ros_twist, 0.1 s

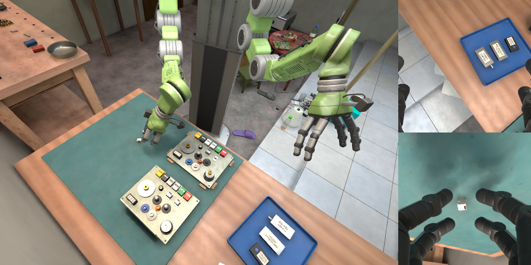R 533 -70 911, 13 -40 -91, 95 32 0, 24, tips 19 -20 147, 18 20 147, -18 19 147, -18 -20 147. L 509 469 1120, 53 36 -77, 56 -83 0, 126, tips 18 74 147, 18 -74 147, -18 -74 147, -18 74 147. Base. Camera 886 219 1518, -58 -16 -80, -35 93 8

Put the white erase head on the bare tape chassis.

right_twist: {linear: {x: 0.036, y: -0.163, z: -0.006}, angular: {x: 0.03, y: -0.03, z: 0.15}}
right_gripper: {position: 0.025}
right_thumb: {thumb_x: 0.000, thumb_y: 0.000, thumb_z: 0.000}
right_index: {index_x: 0.000, index_y: 0.000, index_z: 0.000}
right_middle: {middle_x: 0.000, middle_y: 0.000, middle_z: 0.000}
right_ring: {ring_x: 0.000, ring_y: 0.000, ring_z: 0.000}
left_twist: {linear: {x: 0.000, y: 0.000, z: 0.000}, angular: {x: 0.00, y: 0.00, z: 0.00}}
left_gripper: {position: 0.126}
left_thumb: {thumb_x: 0.000, thumb_y: 0.000, thumb_z: 0.000}
left_index: {index_x: 0.000, index_y: 0.000, index_z: 0.000}
left_middle: {middle_x: 0.000, middle_y: 0.000, middle_z: 0.000}
left_ring: {ring_x: 0.000, ring_y: 0.000, ring_z: 0.000}
cmd_vel: {linear: {x: 0.000, y: 0.000}, angular: {z: 0.00}}
